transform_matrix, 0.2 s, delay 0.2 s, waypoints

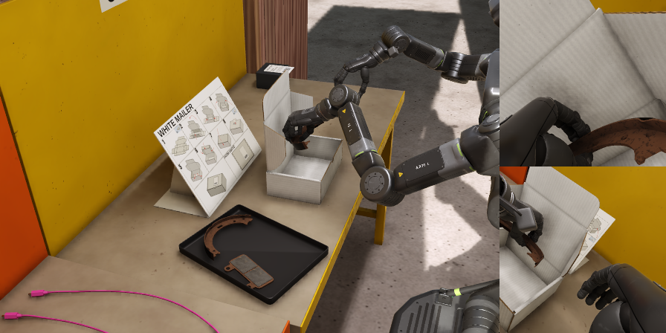R 499 -213 1012, 14 23 -96, 93 31 21, 48, tips 15 15 125, 21 78 126, 4 78 125, -13 79 122, -27 80 109. L 610 15 934, 25 3 -97, -97 -8 -25, 2, tips 14 -39 121, 24 -55 124, 7 -56 123, -10 -43 56, -22 -42 51. Base. Camera 92 1512 1810, 35 -78 -52, -92 -39 -5
right matrix: -0.349 0.926 0.142 0.499 0.921 0.312 0.233 -0.213 0.172 0.212 -0.962 1.012; gripper: 0.048; thumb: 0.015 0.015 0.125; index: 0.021 0.078 0.126; middle: 0.004 0.078 0.125; ring: -0.013 0.079 0.122; little: -0.027 0.080 0.109
left matrix: 0.085 -0.966 0.245 0.610 -0.996 -0.081 0.030 0.015 -0.009 -0.247 -0.969 0.934; gripper: 0.002; thumb: 0.014 -0.039 0.121; index: 0.024 -0.055 0.124; middle: 0.007 -0.056 0.123; ring: -0.010 -0.043 0.056; little: -0.022 -0.042 0.051
base: 0.000 0.000 0.000

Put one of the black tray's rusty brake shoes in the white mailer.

right matrix: -0.350 0.926 0.143 0.499 0.921 0.312 0.231 -0.212 0.169 0.213 -0.962 1.012; gripper: 0.049; index: 0.021 0.079 0.125
left matrix: 0.087 -0.964 0.251 0.617 -0.996 -0.084 0.023 0.014 -0.001 -0.252 -0.968 0.934; gripper: 0.000; thumb: 0.016 -0.059 0.112; index: 0.021 -0.042 0.118; middle: 0.005 -0.044 0.117
